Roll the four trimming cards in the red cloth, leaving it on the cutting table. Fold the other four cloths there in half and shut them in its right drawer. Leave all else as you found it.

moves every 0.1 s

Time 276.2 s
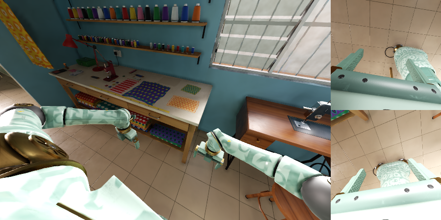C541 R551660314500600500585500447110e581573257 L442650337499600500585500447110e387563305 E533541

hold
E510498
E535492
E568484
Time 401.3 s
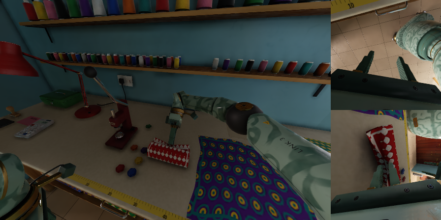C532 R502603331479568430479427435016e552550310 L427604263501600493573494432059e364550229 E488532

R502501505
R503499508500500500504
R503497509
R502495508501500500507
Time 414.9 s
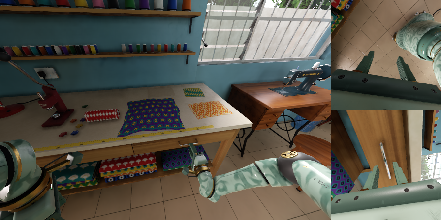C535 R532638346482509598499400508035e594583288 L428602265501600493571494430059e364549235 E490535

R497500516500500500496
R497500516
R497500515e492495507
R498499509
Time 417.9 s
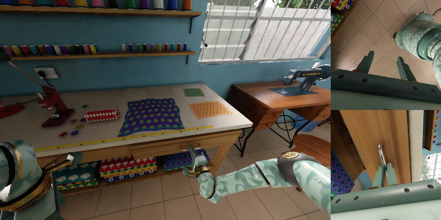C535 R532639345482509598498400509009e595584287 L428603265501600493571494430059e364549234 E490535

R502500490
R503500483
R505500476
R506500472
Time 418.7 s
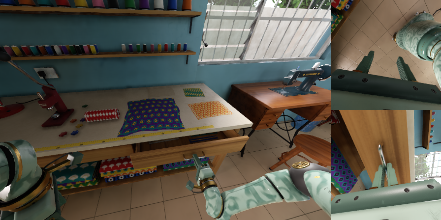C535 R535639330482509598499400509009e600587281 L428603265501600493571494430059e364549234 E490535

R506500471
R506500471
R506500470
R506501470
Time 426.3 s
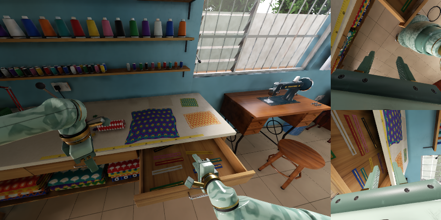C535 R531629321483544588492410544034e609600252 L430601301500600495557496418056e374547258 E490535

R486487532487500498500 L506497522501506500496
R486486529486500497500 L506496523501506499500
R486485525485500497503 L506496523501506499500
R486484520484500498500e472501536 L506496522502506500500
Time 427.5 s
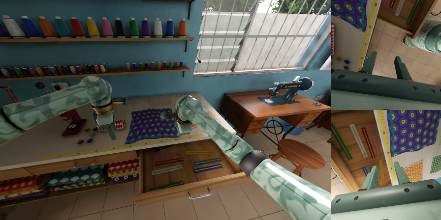C535 R512608348493592538482462591042e570592295 L438597331500600498533498406046e392548276 E490535

R486481514484500498500e482457530 L506496522502506500500
R486480514484500498500e482454527 L506496522502506500500
R487480514484500497500e478453523 L506496523501506500500
R487480514484500497500e471456518 L506496523501506500500
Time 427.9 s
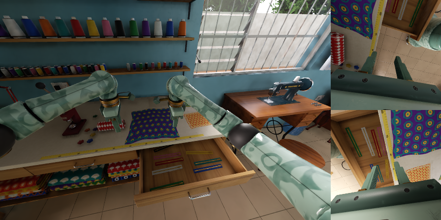C535 R505599356499599511481489598042e561573307 L441595343500600499523499403046e401548282 E490535

R487481513485500498503e468460512 L506497521502505500497
R492488507491500499500e480475505 L504498512502503500500
hold
L501499499
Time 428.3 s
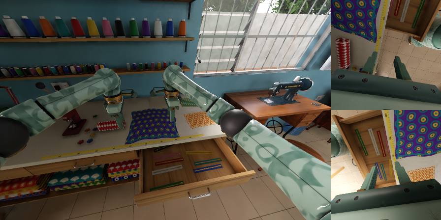C535 R503595359500600499481501598045e552561311 L442595347500600501520501402043e406548284 E490535

hold
hold
hold
hold
hold
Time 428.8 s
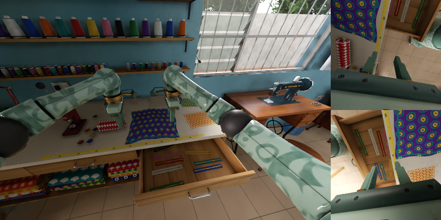C535 R503595359500600499481501598045e552561311 L442595347500600501520501402043e406548284 E490535

hold
hold
R501500499
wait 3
R500501500 L500501499
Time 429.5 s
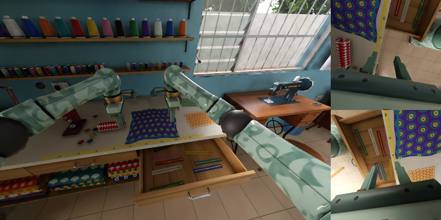C535 R503595359500600500481500598045e552562311 L442595347500600501520501402043e406548284 E490535

R500506500e505500503 L500507500e500509502
R500514500e509504506 L500514500499500500500e498516503
R500521501e510511507 L500521500e496521504
R500524501e509515507 L500524501e494523504
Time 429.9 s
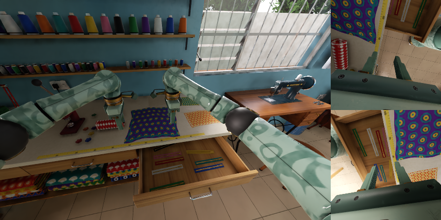C535 R503597357500600500481501598045e555558310 L443596345500600500520500402043e406548283 E490535

R500524499e508517507 L500524500e494523504
R500520499e507516507 L500520499e494520504
R500519499e506515507 L500519499e494519504
R500518500e505515507 L500518500e494518504
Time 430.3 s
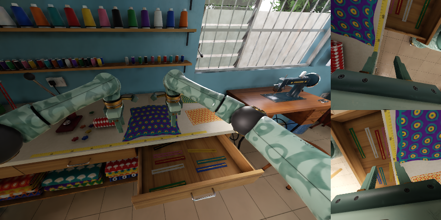C535 R504598353500600500481500598045e559557310 L443597342500600500520500402043e404549281 E490535

R500518500e505515507 L500518500e494518505
R500519499e506515507 L500519499e494519505
R500518499e506515507 L500519499e494518505
R500517499e505515507 L500518499e494517505
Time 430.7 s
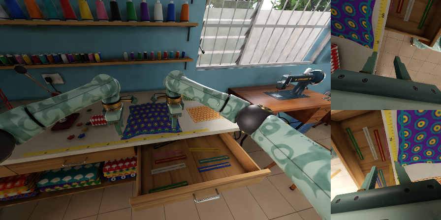C535 R505598349500600500481500598045e563555309 L444597338500600500520500402043e402549279 E490535

R500517499e505513507 L500516499e494516505
R500516500e506512507 L500516499e494515505
R501516499e506512508 L500516499e493515505
R500514499e506511508 L500515499e493515505
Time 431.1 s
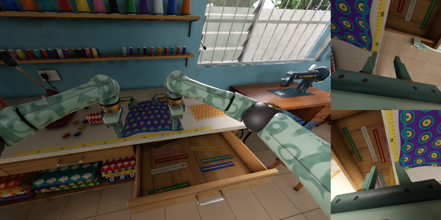C535 R505597346500600500481500598045e566553308 L445596334500600500520500402043e399548278 E490535

R500510499e506507508 L500510499e493511505
Re504499504 Le496503503
R500499498 L501499498
L501497498501501500500
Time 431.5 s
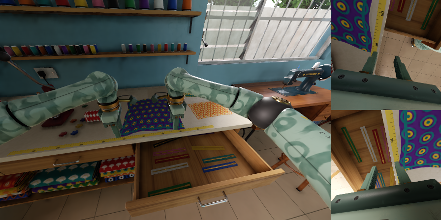C535 R506594343500600500481500598045e568548307 L445593331500600500520500402043e398545276 E490535

hold
hold
hold
hold
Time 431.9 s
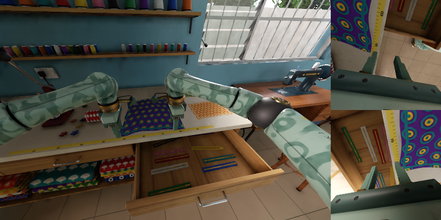C535 R506594343500600499481501598045e568549308 L445593331500600501519501402043e398545276 E490535

B502499500
B505499500
B507499500
B509498500
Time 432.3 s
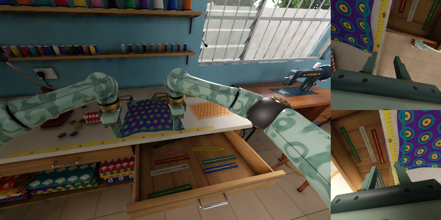C535 R506594343500600499481501598045e568549307 L445594331500600501519501402043e398545275 E490535

B510497501
B512497501
L500500500 B514497501
B516496501
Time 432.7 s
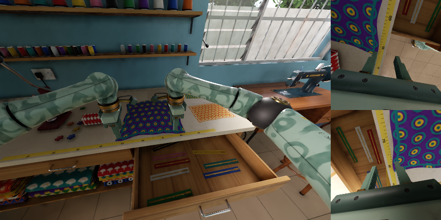C535 R506594343500600499481501598045e568549308 L445593331500600501519501402043e398545276 E490535

B516496501
B517496501
B518496501
B519496501
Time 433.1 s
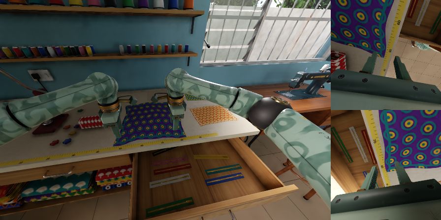C535 R506594343500600499481501598045e568549307 L445593331500600501519501402043e398545275 E490535

B519496501
B519495502
B519495502
B518496501
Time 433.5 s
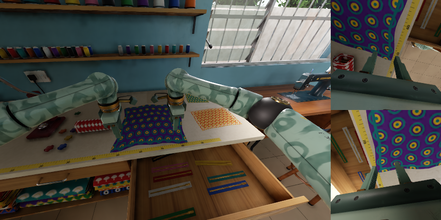C535 R506594343500600499481501598045e568549308 L445593331500600501519501402043e398545276 E490535

B518496501
B517496501
B516496501
B515496501
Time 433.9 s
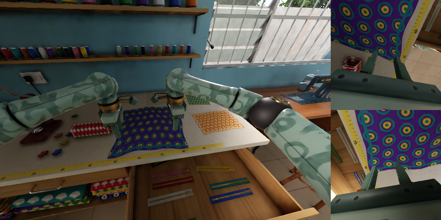C535 R506594343500600499481501598045e568549307 L445594331500600501519501402043e398545275 E490535

B513497501
B512498501
B510498500
B508498500
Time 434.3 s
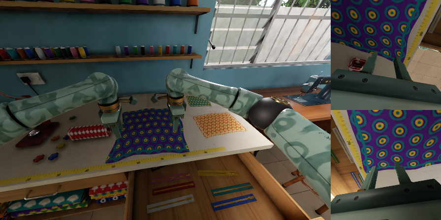C535 R506594343500600499481501598045e568549308 L445594331500600501519501402043e398545276 E490535

B506498500
B504499501
hold
hold
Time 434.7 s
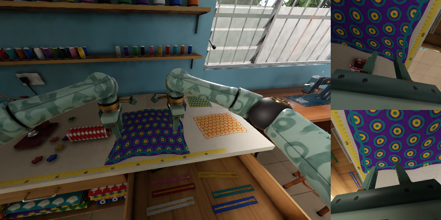C535 R506594343500600499481501598045e568549308 L445594331500600501519501402043e398545276 E490535

hold
hold
hold
R501505509 L500505510
R501509519 L500510521
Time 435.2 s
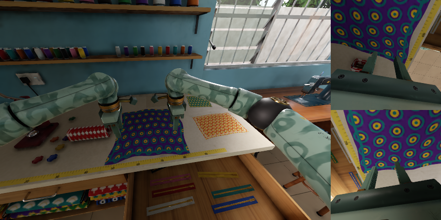C535 R506595345500600499481501598045e567549308 L445594333500600501519501402043e399546277 E490535

R501512524500501500500 L500512527500501500500
R502512524 L500512526
R502511522 L500512525
R502512521 L500512525
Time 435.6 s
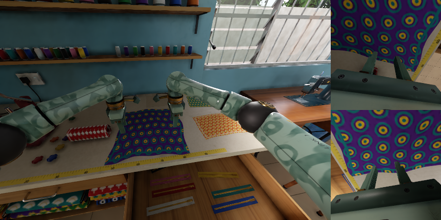C535 R506601355500600499482501598045e561553308 L445600344500600500518500402043e409550281 E490535

R501513518502501500500 L499513523
R501514515 L499514520500501500500
R500515510 L500515513
R500516506 L500517508
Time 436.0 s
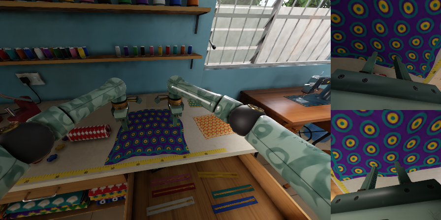C535 R507607361500600500482500598045e555556308 L445606352501600499517499402043e420552285 E490535

R500516503 L499518505
R500515502 L500517503
R500509501 L500510501
hold
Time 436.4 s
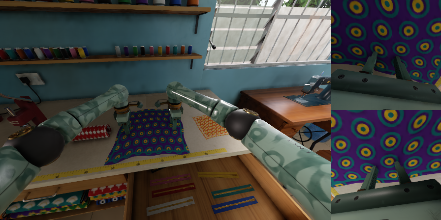C535 R507613363500600500482500598045e554559307 L445613354501600499517499402043e423556285 E490535

L500499499
hold
hold
R500501500 L500501500
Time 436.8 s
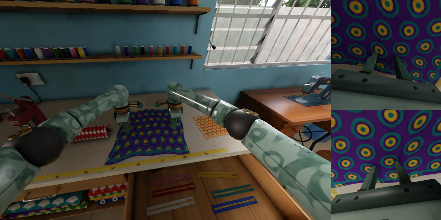C535 R507613363500600500482500598045e554559307 L445613354500600500517500402043e423556285 E490535

R500502499 L500502499
R500503499 L500502499
R500502500 L500502499
R500502500 L500503500
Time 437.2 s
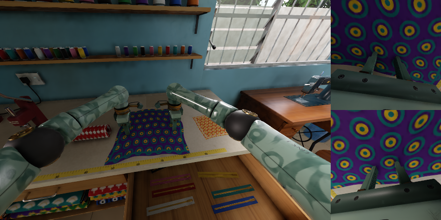C535 R506614363500600500482500598045e553559307 L445614354500600500517500402043e423556285 E490535

R500503499 L500503500
hold
hold
hold
R500502500500500500495 L500503500500500500496
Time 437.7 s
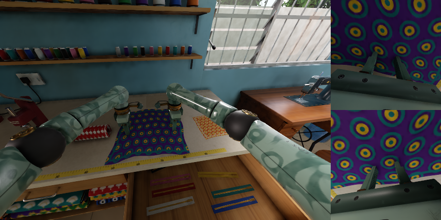C535 R506615363500600500482500598044e553560308 L444614354500600500517500402043e423556285 E490535

hold
R500503500
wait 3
R500502500
hold
R500503501
